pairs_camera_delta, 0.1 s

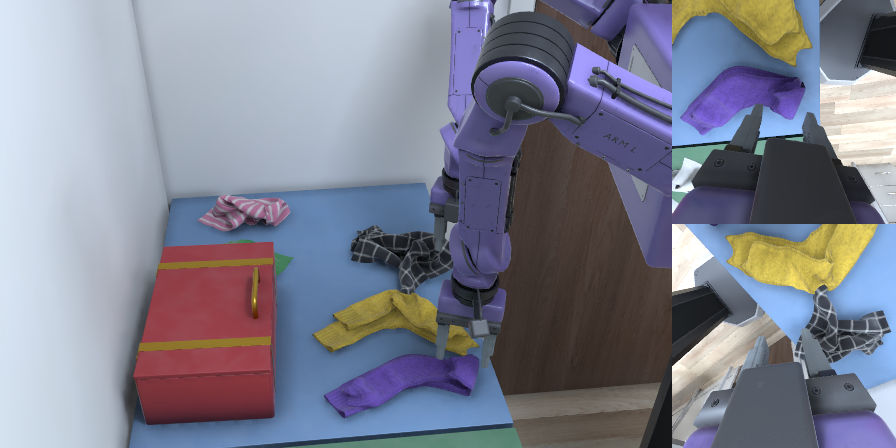R 214 38 1291, 2 82 58, -92 -21 33, 48. L 200 202 1142, -1 82 57, 97 16 -20, 58. Base. Camera 890, -2 -82 -57

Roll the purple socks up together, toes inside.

R: position x=+0 y=+0 z=+0 rotation rx=-0.1 ry=+0.0 rz=-0.1 | L: position x=+1 y=+14 z=+23 rotation rx=+1.0 ry=+0.0 rz=+4.3 | base forward=+0 left=+0 turn_left=+0.0
